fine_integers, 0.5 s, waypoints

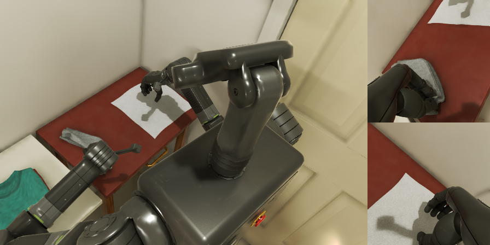R 520 -262 846, 0 0 -100, 98 21 0, 38, tips 15 20 124, 21 73 126, 4 73 125, -13 74 122, -27 75 109. L 371 48 816, -5 0 -100, -94 33 5, 0, tips 15 -36 126, 21 -52 126, 4 -51 126, -12 -47 122, -27 -49 110. Base. Camera -116 290 1699, 41 -51 -76, -66 -74 14
52042,-26183,84627,19689,24449,-37,3822,1465,1996,12442,2099,7331,12560,359,7305,12494,-1268,7361,12155,-2725,7544,10907,37116,4751,81558,17940,-25259,-394,30,1463,-3621,12586,2131,-5217,12621,407,-5084,12632,-1223,-4652,12183,-2729,-4915,10957,0,0,0

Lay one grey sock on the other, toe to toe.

52122,-26164,84633,19557,24580,-56,3780,1459,1993,12471,2097,7337,12558,370,7368,12579,-1266,7312,12134,-2717,7551,10904,43115,2767,83773,17310,-22480,-4464,0,1657,-5403,11992,2009,-4297,12262,425,-4613,12397,-1221,-4735,12185,-2714,-4950,10954,-23,17,1
